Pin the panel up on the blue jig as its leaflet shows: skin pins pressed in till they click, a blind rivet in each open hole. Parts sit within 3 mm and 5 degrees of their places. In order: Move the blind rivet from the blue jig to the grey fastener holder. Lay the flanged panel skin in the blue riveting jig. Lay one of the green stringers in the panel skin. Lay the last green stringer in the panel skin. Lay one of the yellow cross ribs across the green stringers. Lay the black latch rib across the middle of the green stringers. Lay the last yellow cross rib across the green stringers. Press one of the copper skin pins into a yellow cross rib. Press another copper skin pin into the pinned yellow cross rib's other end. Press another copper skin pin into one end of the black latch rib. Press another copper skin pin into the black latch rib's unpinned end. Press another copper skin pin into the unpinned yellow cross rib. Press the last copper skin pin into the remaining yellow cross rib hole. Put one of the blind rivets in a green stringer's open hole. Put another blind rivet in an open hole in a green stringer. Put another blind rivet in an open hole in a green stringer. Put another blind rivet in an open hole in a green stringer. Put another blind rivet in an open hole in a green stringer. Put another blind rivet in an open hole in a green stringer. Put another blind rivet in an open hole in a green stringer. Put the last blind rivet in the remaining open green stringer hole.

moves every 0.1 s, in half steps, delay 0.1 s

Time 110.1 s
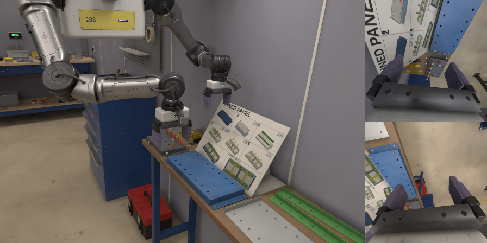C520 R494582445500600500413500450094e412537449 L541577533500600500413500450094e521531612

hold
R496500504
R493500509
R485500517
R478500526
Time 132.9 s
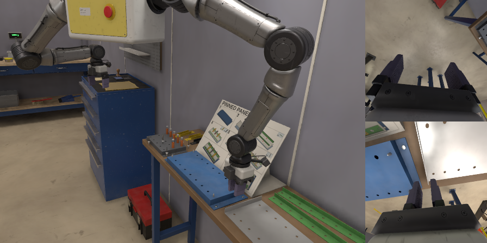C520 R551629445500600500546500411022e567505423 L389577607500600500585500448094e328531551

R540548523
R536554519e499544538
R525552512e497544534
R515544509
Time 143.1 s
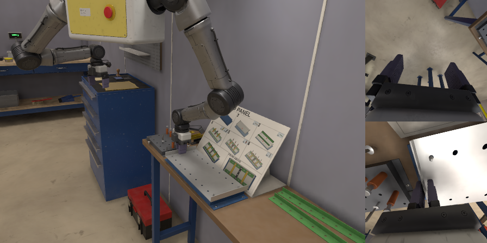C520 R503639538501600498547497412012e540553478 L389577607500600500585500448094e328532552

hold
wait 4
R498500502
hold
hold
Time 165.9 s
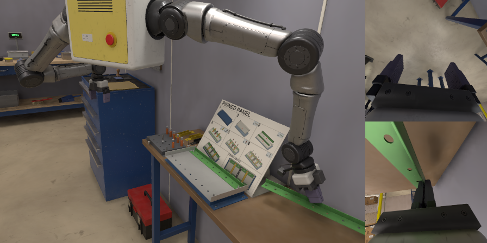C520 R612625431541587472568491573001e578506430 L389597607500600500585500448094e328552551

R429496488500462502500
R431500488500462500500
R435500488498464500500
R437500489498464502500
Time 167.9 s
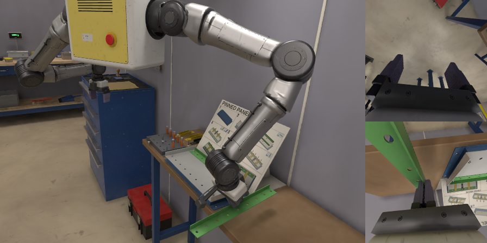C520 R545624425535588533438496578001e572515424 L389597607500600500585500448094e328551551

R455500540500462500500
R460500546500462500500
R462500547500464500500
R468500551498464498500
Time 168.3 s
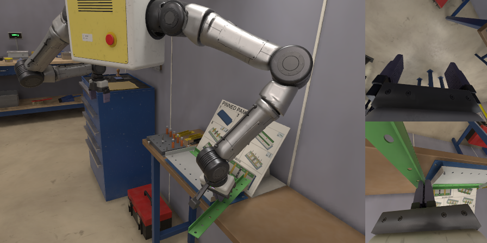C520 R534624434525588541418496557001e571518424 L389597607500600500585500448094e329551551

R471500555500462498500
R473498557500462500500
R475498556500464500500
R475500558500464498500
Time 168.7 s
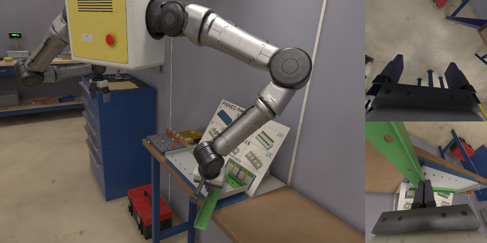C520 R527624445513588546405498532001e572519426 L389597607500600500585500448094e329551551

R473500561500462498500
R471498563500464500500
R473500565500464500500
R471500565500462500500e508516527
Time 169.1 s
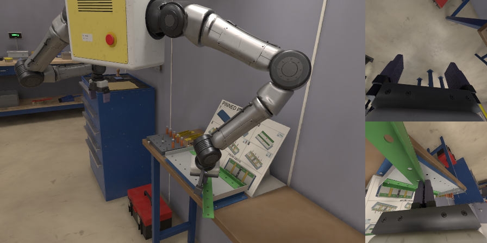C520 R522624458501588548400499504001e573520428 L389597607500600500585500448094e329551551

R470500567500462500500
R468502573502464498500
R466506575502464498500
R468510573500466500500
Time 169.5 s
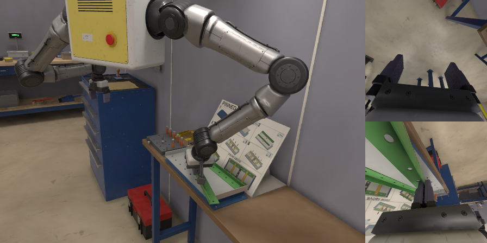C520 R515624473488588546403500476001e575525435 L389597607500600500585500448094e329551551

R472516567500470500500
R480518548500478500500
R488518527500486500500
R495510510
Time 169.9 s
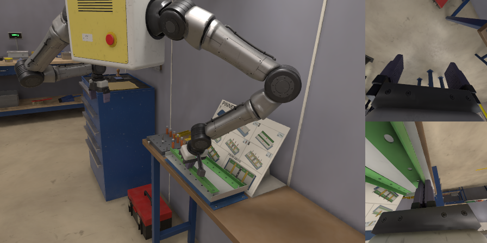C520 R509627488478588543411500455001e575532445 L389597607500600500585500448094e329551551

R498502502500498500500
hold
hold
hold
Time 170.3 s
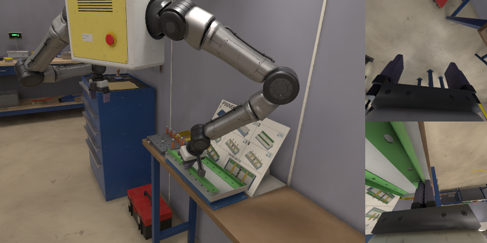C520 R508629489477588542412500452001e575533447 L389597607500600500585500448094e329551551

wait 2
R502506502
R502512502
R500516500
R500520500
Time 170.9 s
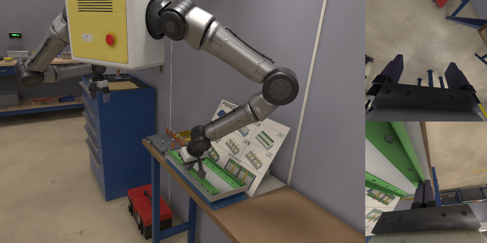C520 R509631489477588542412500452001e575534447 L389597607500600500585500448094e329551551

R500520500
R500518500
R500514500
R500510500
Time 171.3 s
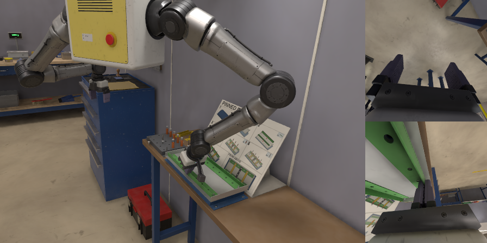C520 R509635489477588542412500452001e574537448 L389597607500600500585500448094e329551551

hold
R500504498500500498500
hold
hold
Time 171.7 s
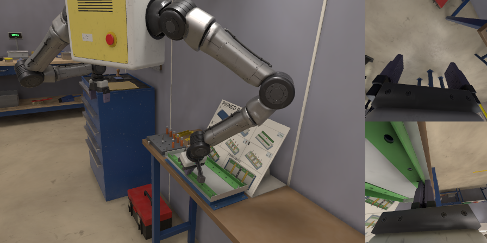C520 R508635489477588542412500452001e573538448 L389597607500600500585500448094e329551551

R500504500500500500511
hold
hold
R500502500
hold
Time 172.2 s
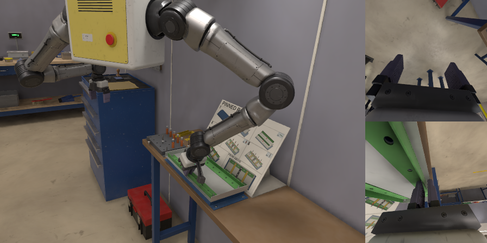C520 R508636489477588542412500452012e573538449 L389597607500600500585500448094e329551551

hold
hold
R500488500
R500474504
R502464522500504500500
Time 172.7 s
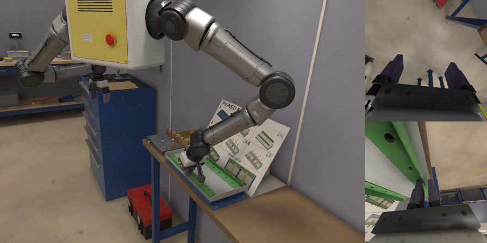C520 R509634489477588542412500452012e573537448 L389597607500600500585500448094e329551551

R504460546498508500530
R506468574498518498500
R510480593498528498500
R510490597496534498500
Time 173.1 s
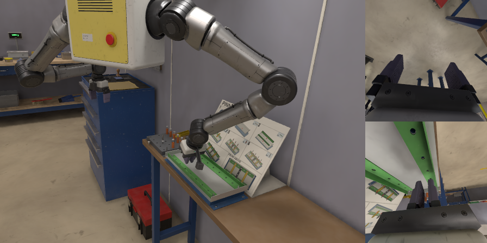C520 R510627501483588543408501461012e576535452 L389597607500600500585500448094e329551551

R510494595496534498500e496528565
R510498589496534498500
R511500585496536500500
R511500579496536500500
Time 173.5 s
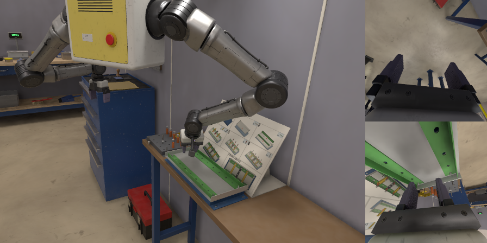C520 R512626522495590543401500487042e575541465 L389597607500600500585500448094e328552551

R509500578496536498500
R509500578494536501500
R509500576494536501500
R510500573496534500500
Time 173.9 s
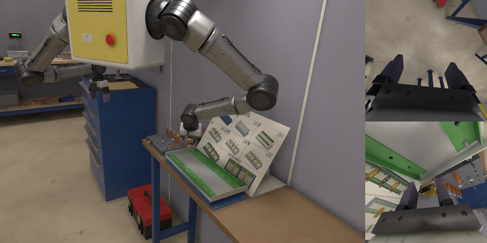C520 R514626539506592540401500514042e572547476 L389597607500600500585500448094e328552551

R508500572496534500500
R508500574496536500500
R507500576496536502500
R507500576496536502500
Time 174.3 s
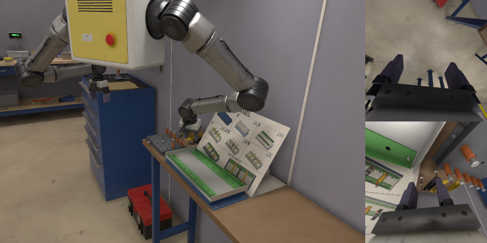C520 R516626555515593534408500540042e566551488 L389597607500600500585500448094e328552551

R509500576496536502500
R509500580496534502500
R509500582496534502500
R508504588498534502500
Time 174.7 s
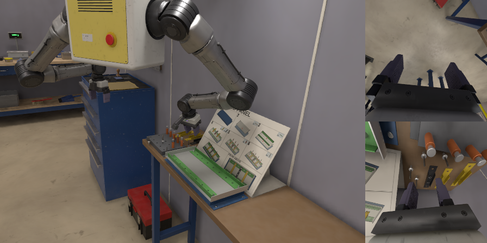C520 R518626572521594526422500563042e559555500 L389597607500600500585500448094e328552551

R508508590498534502500
R508512588498532502500
R507516578498526502500
R503518554498516502500
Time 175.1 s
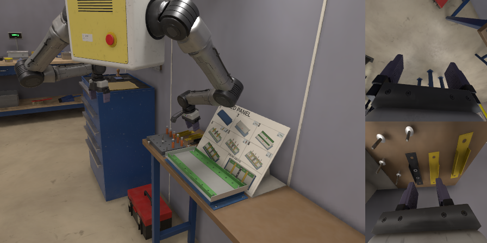C520 R520628592525595518441500580042e549557515 L389597607500600500585500448094e328552551

R503514530500508500500
R503508512500504500500
hold
hold
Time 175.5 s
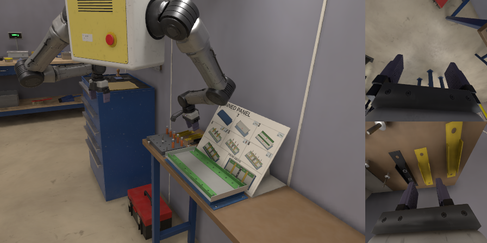C520 R520631597525596515446501584042e542557522 L389597607500600500585500448094e328552551

hold
R500500500
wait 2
R502514502
R502530502
R502546500
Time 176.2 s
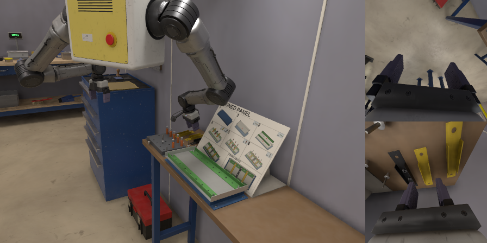C520 R520632598525596516446500584042e541557522 L389597607500600500585500448094e328551551

R502556500
R502550500502500500500
R500534500
R500516500
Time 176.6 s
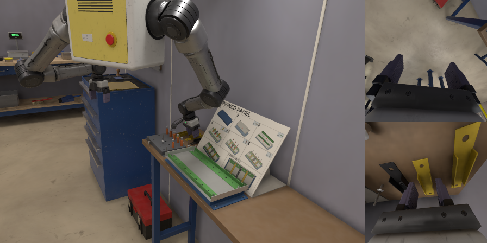C520 R521643598525596516446500584042e535560523 L389597607500600500585500448094e328552551

hold
hold
R500500500500500500473
hold
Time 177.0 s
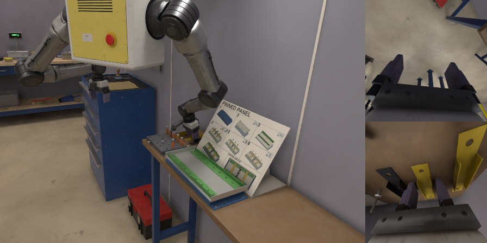C520 R521645598525595516446500584042e534561524 L389597607500600500585500448094e328551551

R500500500
hold
hold
hold
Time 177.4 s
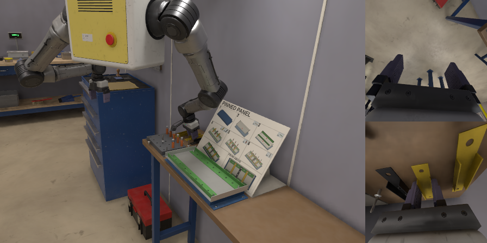C520 R521645598525595516446500584025e534561524 L389597607500600500585500448094e328551551

hold
hold
R500488500
R500470500
R500442500
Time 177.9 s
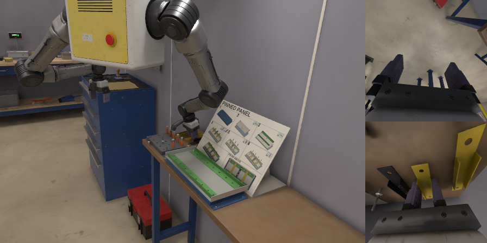C520 R521643598525595517446500584025e535560523 L389597607500600500585500448094e328552551

R500420498
R497406490
R494402478
R488412459498502500500
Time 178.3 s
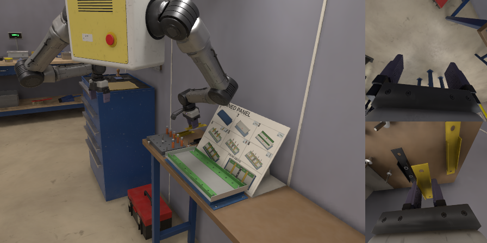C520 R520625596525595517446499584025e544557520 L389597607500600500585500448094e328551551

R481430439
R473454418
R470476404500502500500
R473492396
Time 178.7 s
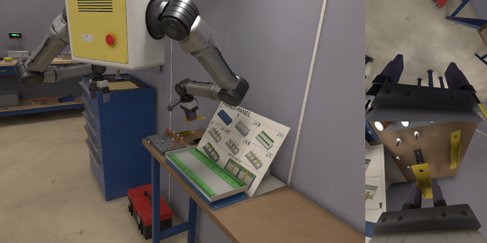C520 R515612581525595516447499584025e553555512 L389597607500600500585500448094e328551551

R479500391498502500500
R488502389
R499502390500502500500
R507502391500502500500
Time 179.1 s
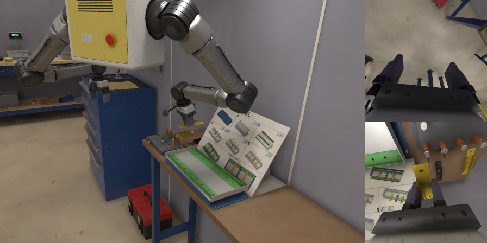C520 R512611558525595516448500585025e559557497 L389597607500600500585500448094e328551551

R515502390498502500500
R521500392498502500500
R527500393500502500500
R529502395500502500500
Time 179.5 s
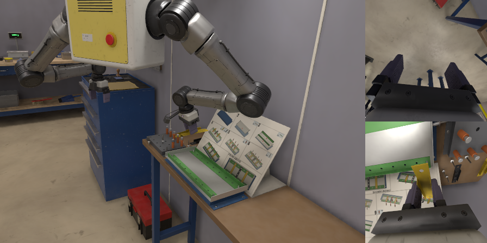C520 R515611534525595515449500586025e565554478 L389597607500600500585500448094e328551551

R531504395
R531508395500502500500
R529514397500504500500
R529524399
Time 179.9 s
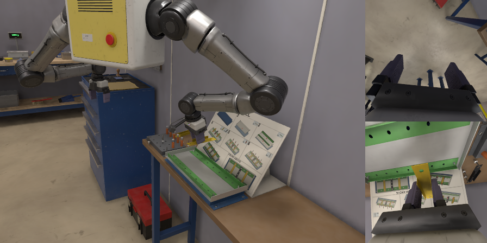C520 R522612511526595515450499587025e571545458 L389597607500600500585500448094e328551551

R530534401
R528544403e506458449
R526550409500502500500
R523554420
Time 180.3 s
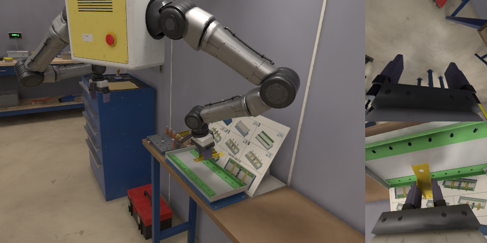C520 R528621489526595515451500587025e573534443 L389597607500600500585500448094e328551551

R520552428
R514538451
R510524471
R505512488
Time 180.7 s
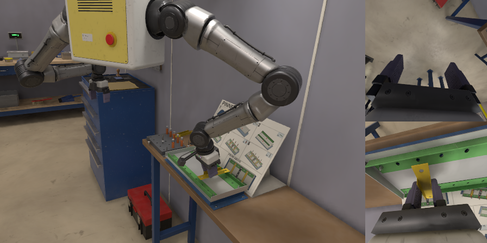C520 R532630476526595515452499588025e572532438 L389597607500600500585500448094e329551551

hold
hold
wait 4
R500504500
R498510500498502500500
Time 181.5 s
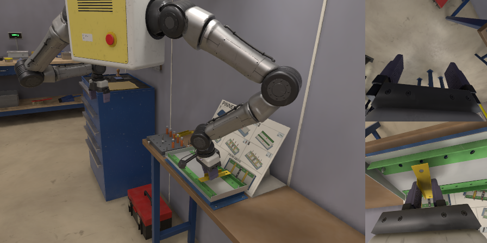C520 R533631475526595515452499588025e572532437 L389597607500600500585500448094e329551551

R498514500
R500518500
R500518500
R500516500
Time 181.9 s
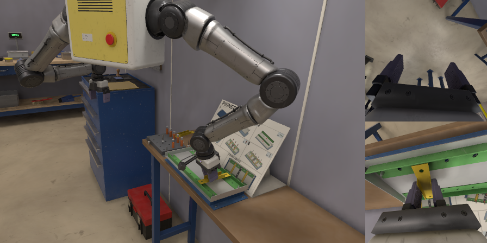C520 R532634475526596514453500588025e571534438 L389597607500600500585500448094e329551551

R500512500
R500510500
hold
R500502500500500500500
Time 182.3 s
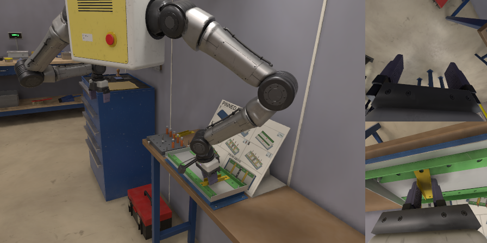C520 R533637475526595514453500588025e570536439 L389597607500600500585500448094e329551551

hold
hold
R498504500500500500513
L500500500
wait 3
R500500500
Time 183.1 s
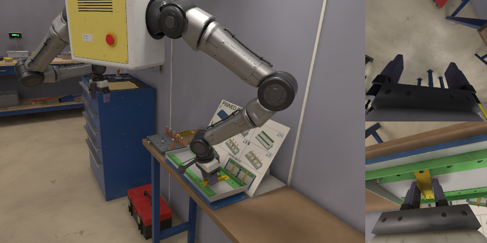C520 R532637475526596514453500588034e570536439 L389597607500600500585500448094e329551551

R502498500
hold
hold
R500488500
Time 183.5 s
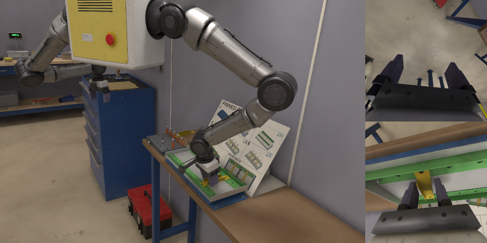C520 R532637475526595514453500588038e570536439 L389597607500600500585500448094e329551551

R500474502
R499464508500502500500
R495462516500506500504
R490468529500514502500
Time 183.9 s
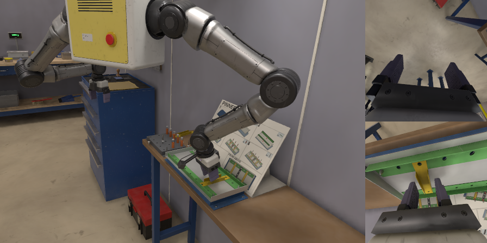C520 R532631476526596514454500589038e572533438 L389597607500600500585500448094e329551551

R489474537498522502500
R488480545498530502500
R486486549498536504500
R484492550500536504500
